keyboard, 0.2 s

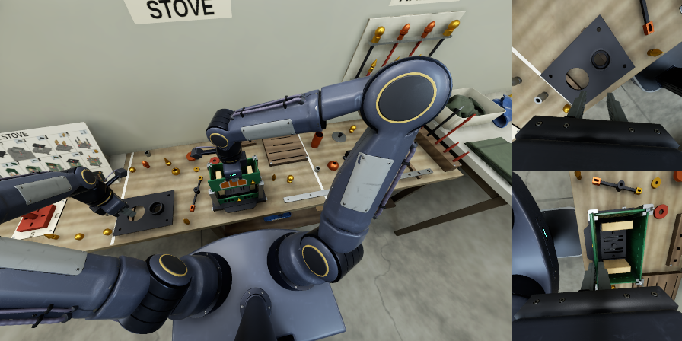R -72 506 291, 0 100 0, -20 0 98, 5. L -474 615 211, 1 100 0, 83 -1 -55, 38. Base. Camera 756, 0 85 53, 100 0 0

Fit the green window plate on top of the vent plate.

R> f15 w1 x5
